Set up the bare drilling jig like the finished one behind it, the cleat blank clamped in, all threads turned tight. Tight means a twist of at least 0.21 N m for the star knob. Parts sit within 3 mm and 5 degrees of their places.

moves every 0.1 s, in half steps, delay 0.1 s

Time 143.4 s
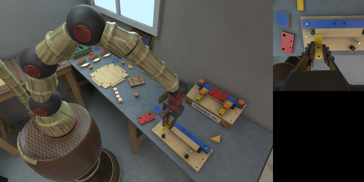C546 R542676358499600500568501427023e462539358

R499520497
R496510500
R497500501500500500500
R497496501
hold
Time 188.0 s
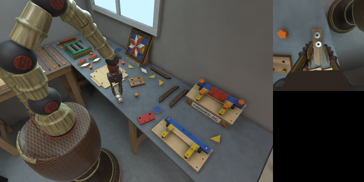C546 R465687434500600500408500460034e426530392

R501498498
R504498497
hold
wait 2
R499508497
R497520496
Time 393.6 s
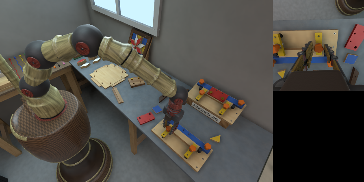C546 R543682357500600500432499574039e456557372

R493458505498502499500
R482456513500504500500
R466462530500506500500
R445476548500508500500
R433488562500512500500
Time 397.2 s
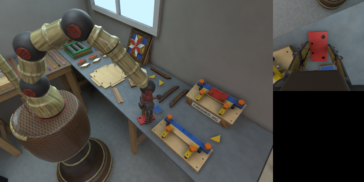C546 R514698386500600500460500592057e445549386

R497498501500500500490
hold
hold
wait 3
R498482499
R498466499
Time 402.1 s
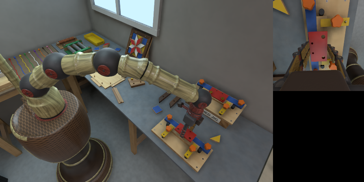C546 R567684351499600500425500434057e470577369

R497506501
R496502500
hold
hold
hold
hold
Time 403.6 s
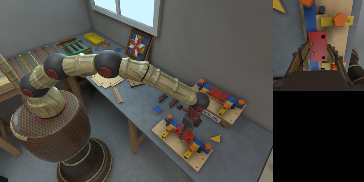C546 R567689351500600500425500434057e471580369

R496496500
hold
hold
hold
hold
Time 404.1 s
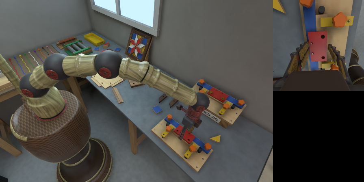C546 R567689351499600500425500434065e471580369

hold
R496480500
R496462500501500498463
R497440501
R494430503
R485436519500498500500
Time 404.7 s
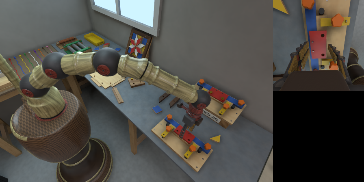C546 R567684351500600500425500434065e469576369

R475452539
R458474566499496502500
R449486584499494502500
R439494595500492500500
R438494596500490500500
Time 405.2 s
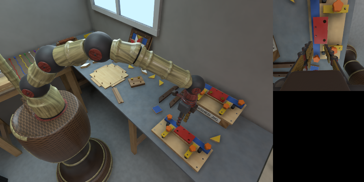C546 R559673364500600500427500432034e462563376

R438494596500488500500
R441496595502486501500
R441496595502486501500
R443496596502484501500
R440496597501482503500
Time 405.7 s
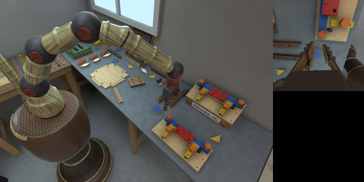C546 R544673390501600500435500424028e452551388

R440496597501480503500
R440496597502478501500
R440494597502476501500
R438496596502474501500
R441496595500474500500
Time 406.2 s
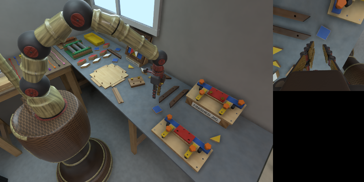C546 R530673413500600500449500414028e443544400

R443496596500474500500
R440496597502476501500
R440496597502478501500
R441496595502480501500
R441496595502482501500
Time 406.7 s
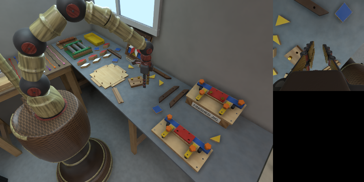C546 R513673442500600499472499404028e434541412

R441496595502484501500
R440496597502484501500
R441500595502486501500
R445514588502490501500
R451530576502492501500
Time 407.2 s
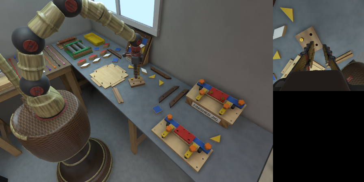C546 R500672465500600499486499401028e427540423

R466544552502492501500
R481550531502494501500
R492544511502496501500
R496528503
R499512497
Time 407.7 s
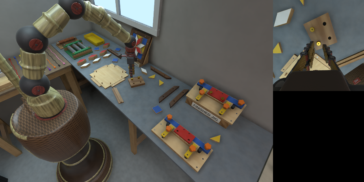C546 R491684481500600499493499400028e428546432

R499500497
hold
hold
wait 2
R501498498
R502498496
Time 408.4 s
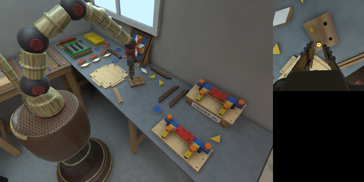C546 R491686481500600500494500400028e429547432

hold
hold
hold
R499506497
R500516496
R500522496
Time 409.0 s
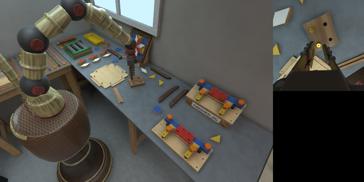C546 R491687481500600500494500400028e429547433

R500524496
R497520496
R499510497
R498500499
R499498497
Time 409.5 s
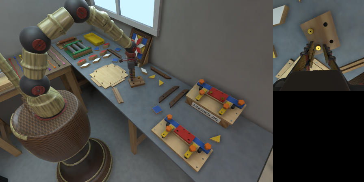C546 R491692480500600500494500400028e431550434

R499498497500500500481
hold
R498498499
hold
hold
hold
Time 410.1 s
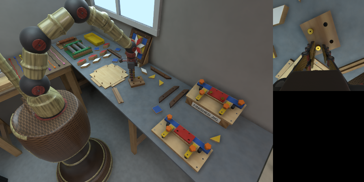C546 R491693480500600500494500400019e431550434

hold
hold
hold
hold
R499486497
R499474497
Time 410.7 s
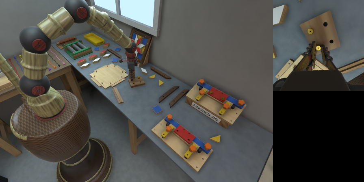C546 R491693480500600500494500400015e431550434

R499458497
R499450497
R501436494
R507426486
R518428466500500500500
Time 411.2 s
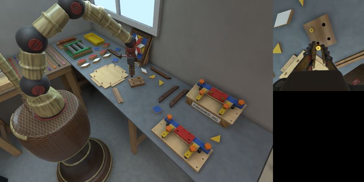C546 R491680480500600500494500400015e428545431

R527442444
R538464423
R546480411
R552492405
R553494404
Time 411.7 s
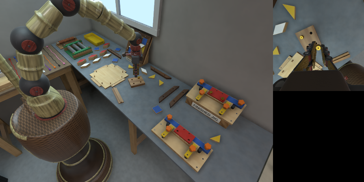C546 R501670462499600501494501400015e427538420

R551496403
R548496403
R548496403
R548498403
R548498403
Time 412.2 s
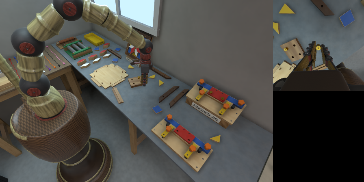C546 R513670439499600501494501400015e433539409

R548498403
R547496405
R547498405
R549496406
R548496403
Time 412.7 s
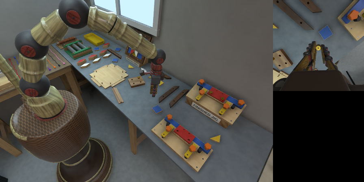C546 R528670411499600501494501400015e441542398

R548496403
R547496405
R549496406
R547496405
R547496405
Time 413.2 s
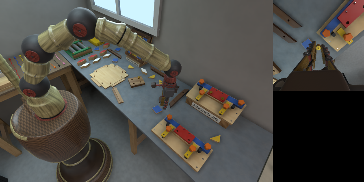C546 R542670385499600501494501400015e450549387

R547496405
R546496409
R543498414497500496500
R534506430
R525518448
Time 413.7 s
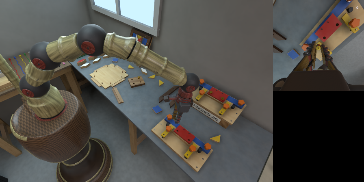C546 R554670363499600501494501400015e458558375

R513532471
R504540488
R496536498
R495524502
R495510502500500500500
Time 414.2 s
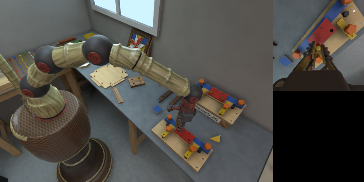C546 R558680355500600500494500400015e463566371

R497502501
hold
hold
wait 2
R495494502
R493494501
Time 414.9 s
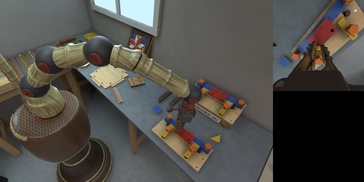C546 R558681355500600500494500400015e464567371

R495494502
hold
hold
hold
R496502500
R495506502
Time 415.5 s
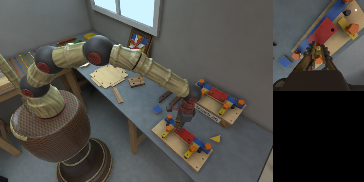C546 R558681355500600500494500400015e463567371

R495508502
R497506501
R497506501
R496504500
R496500500
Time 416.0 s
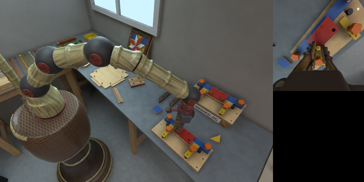C546 R557684356500600500494500400015e464568371

hold
hold
R496500500
R496506498500500500510
R496506498500500500508
hold
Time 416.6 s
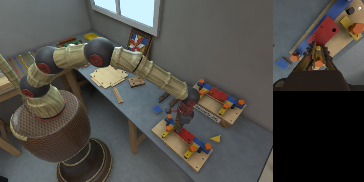C546 R557685356500600500494500400015e464568371

hold
hold
R497496501
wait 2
R497480501
R497464501500500500504
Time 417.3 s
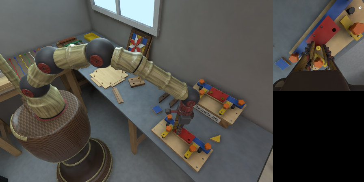C546 R557686355500600500494500400023e464569371

R496446503
R491442509
R484450530
R476466555
R464482581
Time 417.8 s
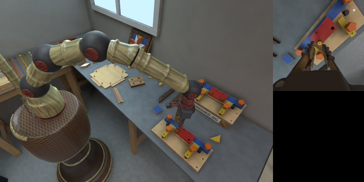C546 R556674358500600500494500400026e461562373

R458490598
R457494604
R455496603
R456496601
R456496601
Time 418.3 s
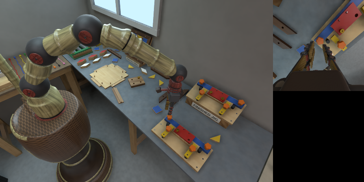C546 R547673380500600499494499400027e454553385

R455496603
R455496603
R455496603
R455496603
R455496603
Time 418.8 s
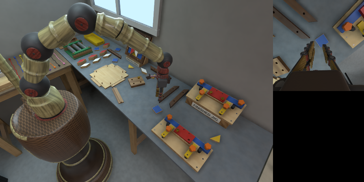C546 R535673411500600499494499400027e447547398

R456496601
R456496601
R455496603
R455496603
R455496603
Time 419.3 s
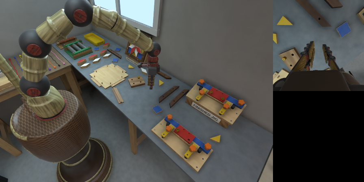C546 R525673435500600499494499400027e441545411

R455496603
R457496604
R456498601
R457502599
R459514591
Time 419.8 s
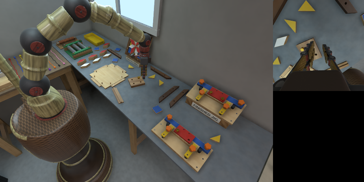C546 R513673466500600499494499400027e436546424

R464528581
R475544557
R485550533
R493542512504500500500
R497526501
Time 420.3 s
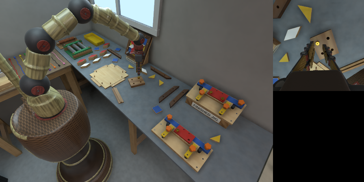C546 R505682485500600498494498400027e435552434

R497510496
hold
R498496499500500500500
hold
R500498500
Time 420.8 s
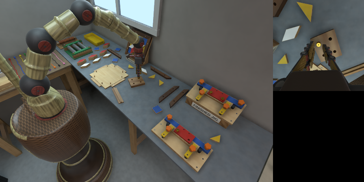C546 R505686485500600500494500400027e436554435

R499506497
R499514497
R499522497
R499524497
R497518496
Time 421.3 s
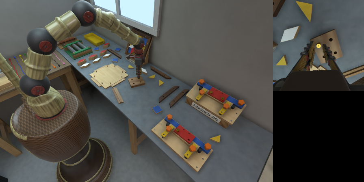C546 R505689485500600500494500400027e438555436

R499510497
hold
hold
R498496499500500500482
hold
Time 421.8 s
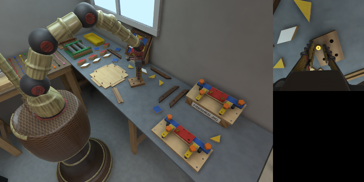C546 R505692485500600500494500400027e438557436

R498498499
hold
hold
hold
hold
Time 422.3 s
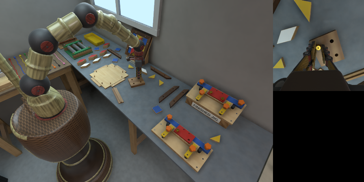C546 R505693485500600500494500400016e439557437

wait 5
R500498496
hold
hold
hold
R498488499
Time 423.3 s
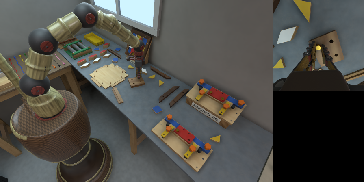C546 R505693485500600500494500400015e439557436

R498474499
R498458499
R499446497
R502432492500498500500
R508424481
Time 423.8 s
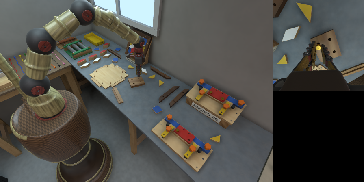C546 R505684484500600500494500400015e436553435

R518430462500496500500
R525444439500492500500
R534466418499488502500
R543482405500484500500
R546494400498482499500
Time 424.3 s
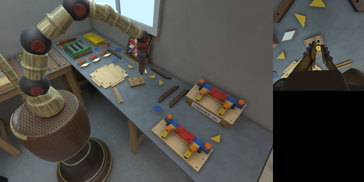C546 R511670472500600501500501400015e434545426

R547494398498480499500
R544496399498476499500
R544496399498474499500
R542496398498470499500
R544496399498466499500
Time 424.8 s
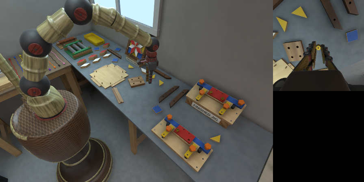C546 R525670443499600501522501403015e440545413

R544496399499464497500
R543496401499464497500
R541496400498462499500
R543496401496462498500
R544498399496462498500
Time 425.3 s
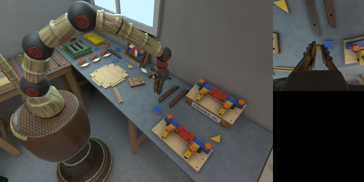C546 R537670416499600501554501416015e447547401

R542496398498462499500
R541496400498462499500
R543496401499464497500
R543498401499466497500
R543496401498468499500
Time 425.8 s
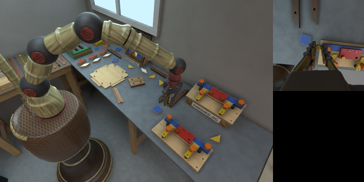C546 R549670389500600501579501439015e454553389

R541496400498472499500
R541496400498476499500
R544496399499478497500
R543496401499480497500
R539496403498484499500
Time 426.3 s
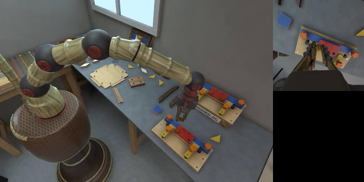C546 R561670362499600501591501459015e462563376

R537498409498488499500
R531506424499492497500
R524518442499494497500
R512532468
R502540488
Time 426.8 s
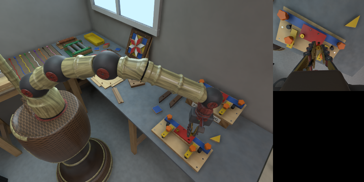C546 R570673341500600501595501468015e470578365

R496538498
R496524500
R496510500
hold
hold
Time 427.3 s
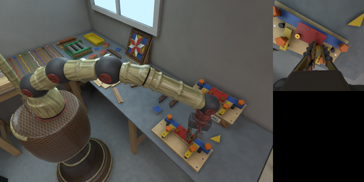C546 R571681341500600500595500468015e472583364

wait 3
R496496503
hold
R495494502
hold
hold
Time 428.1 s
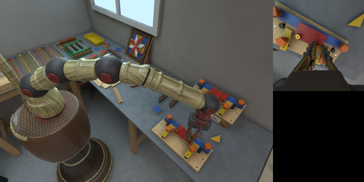C546 R571681341500600500595500468015e472582364

R495502502
R492508503
R492512503
R496508500
hold
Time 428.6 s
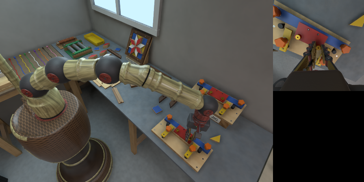C546 R570683341500600500595500468015e471582364

R496498500
hold
hold
R496500500
R497506501500500500510
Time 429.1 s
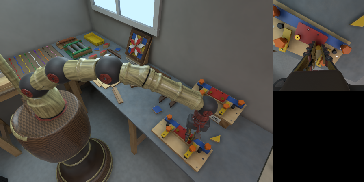C546 R570684341500600500595500468015e472583364

R497506501500500500508
hold
R496498500
hold
hold
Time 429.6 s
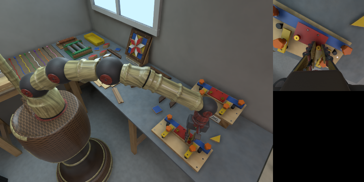C546 R570686341500600500595500468021e472584364

hold
hold
R496484500
R496470500500500500540
R497450501500500500540
R497440501500502500540
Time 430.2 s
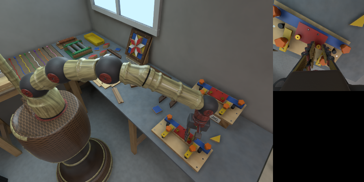C546 R570682341500600500595500468023e471583364

R497436505500510500540
R494440511500520500540
R495444518500528500540
R495444522500532500540
R494448529500534500537
